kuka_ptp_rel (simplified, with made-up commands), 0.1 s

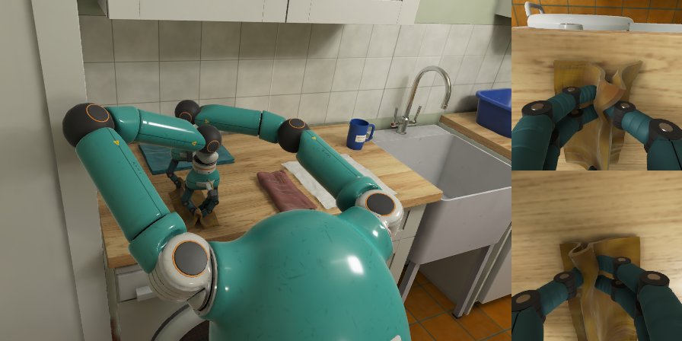R joints 126 26 -80 59 -79 91 -25, 578 53 51, 4 1 -100, -8 -100 -1, 6, tips 0 -18 145, 12 6 148, -12 4 146. L joints 146 55 -105 117 -70 68 169, 430 61 51, 12 0 -99, 8 100 1, 1, tips 0 13 145, 12 -6 146, -12 -4 147. Torso joints 398. Camera -460 416 738, 75 -44 -49, -45 -89 10

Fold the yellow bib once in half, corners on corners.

R: PTP_REL {A1 -0.59, A2 0.76, A3 1.29, A4 0.87, A5 0.40, A6 -1.97, A7 -0.25}
R: GRIP(0.0)
L: PTP_REL {A1 1.34, A2 -1.72, A3 -1.15, A4 -0.99, A5 0.65, A6 2.91, A7 0.28}
L: GRIP(0.0)
